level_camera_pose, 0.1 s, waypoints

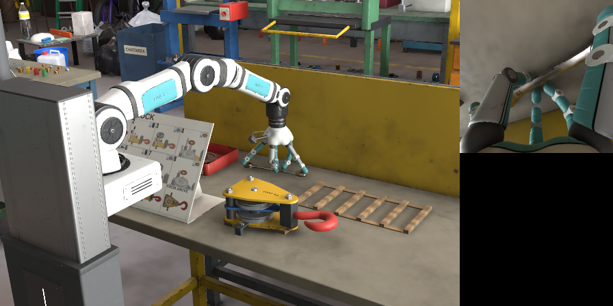R 133 816 2004, 0 100 -1, 46 0 89, 26, tips 0 -20 147, 113 -37 129, 13 18 146, -12 17 146, -113 -37 129. Base. Camera 833, -1 35 94, 100 4 0
R533704751500600499546500589026t500500500i500500500m500500500r500500500l500500500 B500500500

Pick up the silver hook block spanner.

R533704751500600500546500589018t500505500i499500500m498498500r503496500 B500501500
